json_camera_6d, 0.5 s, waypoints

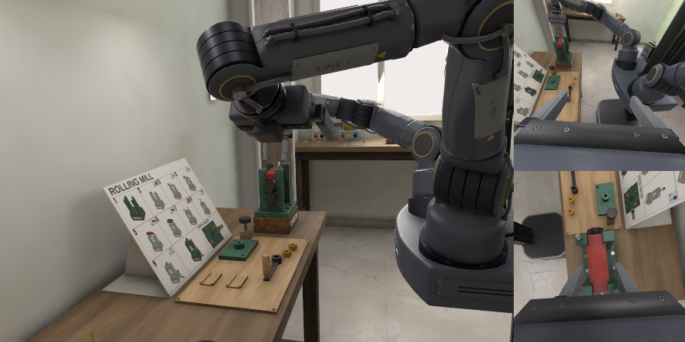R 60 -46 1389, -7 98 -18, -95 -1 31, 54. L 60 -60 658, 41 29 87, 90 2 -43, 110. Base. Camera 459, -5 -98 -19
{"right": {"position": [0.060, -0.046, 1.389], "rotation": [-0.306, -0.189, -0.933, -0.950, -0.009, 0.313], "gripper": 0.054}, "left": {"position": [0.060, -0.060, 0.658], "rotation": [0.141, -0.957, 0.254, 0.902, 0.019, -0.431], "gripper": 0.110}, "base": [0.000, 0.000, 0.000]}

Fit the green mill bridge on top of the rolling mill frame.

{"right": {"position": [0.003, -0.035, 1.338], "rotation": [-0.603, -0.141, -0.785, -0.781, -0.092, 0.617], "gripper": 0.046}, "left": {"position": [0.060, -0.060, 0.658], "rotation": [0.141, -0.957, 0.253, 0.902, 0.020, -0.431], "gripper": 0.110}, "base": [0.000, 0.000, 0.000]}
